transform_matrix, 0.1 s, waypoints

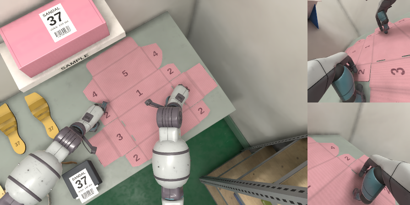R 623 -610 22, 15 4 -99, 39 -92 2, 26, tips 21 27 151, 23 92 149, 8 56 79. L 712 -278 2, 9 -12 -99, -59 79 -15, 26, tips 24 -26 132, 25 -91 135, 9 -55 93. Base. Camera 392 -375 1245, 21 -12 -97, -49 -87 0
right matrix: 0.911 0.385 0.146 0.623 0.384 -0.922 0.036 -0.610 0.149 0.023 -0.989 0.022; gripper: 0.026; thumb: 0.021 0.027 0.151; index: 0.023 0.092 0.149; middle: 0.008 0.056 0.079
left matrix: -0.801 -0.592 0.092 0.712 -0.599 0.792 -0.119 -0.278 -0.002 -0.151 -0.989 0.002; gripper: 0.026; thumb: 0.024 -0.026 0.132; index: 0.025 -0.091 0.135; middle: 0.009 -0.055 0.093
base: 0.000 0.000 0.000

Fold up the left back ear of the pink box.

right matrix: 0.911 0.387 0.145 0.624 0.388 -0.921 0.024 -0.611 0.143 0.035 -0.989 0.005; gripper: 0.029; thumb: 0.022 0.023 0.152; index: 0.022 0.091 0.149
left matrix: -0.801 -0.592 0.091 0.714 -0.599 0.792 -0.119 -0.286 -0.001 -0.150 -0.989 -0.002; thumb: 0.024 -0.025 0.133; middle: 0.008 -0.055 0.093
